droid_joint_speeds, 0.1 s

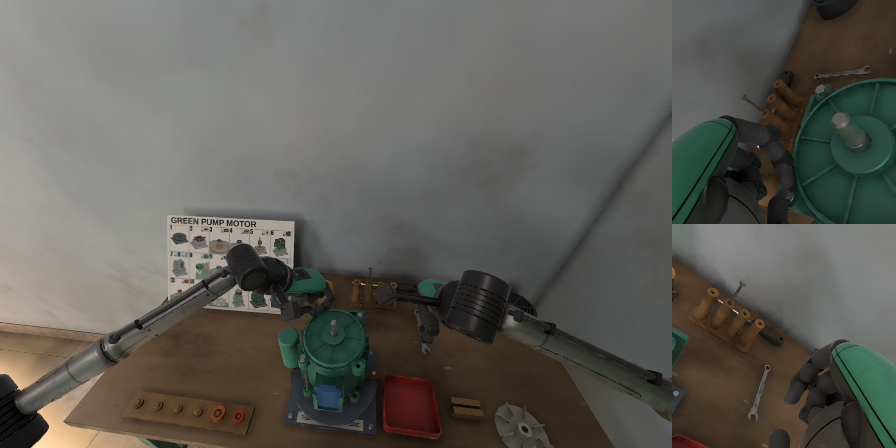R joints 43 50 -59 133 27 -93 71, 398 -124 263, 0 -1 -100, 100 -9 0, 12, tips 17 28 106, 17 66 108, 6 43 74, -10 40 66, -21 39 60. L joints 29 45 -41 115 50 -65 3, 437 101 214, 1 -1 -100, -71 71 -1, 0, tips 11 -38 106, 24 -56 109, 6 -44 70, -9 -41 62, -22 -41 56. Torso joints 376. Base. Camera 97 10 693, 82 9 -57, 11 -99 0

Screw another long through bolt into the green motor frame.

[-0.01, 0.02, 0.00, 0.03, 0.00, 0.00, 0.01, 0.87, 0.000, 0.000, 0.000, 0.000, 0.000, 0.000, 0.000, 0.000, 0.000, 0.000, 0.000, 0.000, 0.000, 0.000, 0.000, -0.01, 0.00, 0.00, 0.03, -0.02, -0.01, 0.02, 0.99, 0.015, 0.008, 0.000, -0.009, -0.013, -0.001, 0.000, 0.000, 0.000, 0.000, 0.000, 0.000, 0.000, 0.000, 0.000, 0.000, 0.000, 0.000, 0.00]
